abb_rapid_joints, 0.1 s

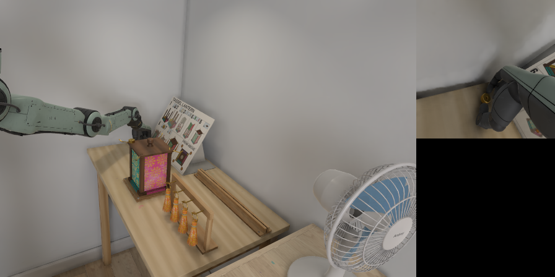R joints -56 59 27 -4 -47 6, 547 696 -2, 3 3 -100, 63 78 4, 18, tips 22 31 129, 23 83 131, 8 52 89, -13 48 80. Torso joints 546. Base. Camera 340 -715 660, 37 84 -39, 93 -36 10
MoveAbsJ [-55.5,59.0,26.8,-4.0,-46.6,6.0], vmax, fine, tool0;
g_MoveTo 17.7;
Set_thumb [21.8,30.5,128.5];
Set_index [23.0,82.6,130.6];
Set_middle [8.3,52.1,89.0];
Set_ring [-13.3,48.2,79.8];
Set_torso [545.7];
Set_base [0.0,0.0,0.0];

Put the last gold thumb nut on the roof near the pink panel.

MoveAbsJ [-55.5,59.2,26.1,-4.0,-46.1,6.1], vmax, fine, tool0;
g_MoveTo 12.3;
Set_thumb [21.8,35.5,128.5];
Set_index [23.0,77.1,130.6];
Set_middle [8.3,52.5,88.5];
Set_ring [-13.3,48.3,79.3];
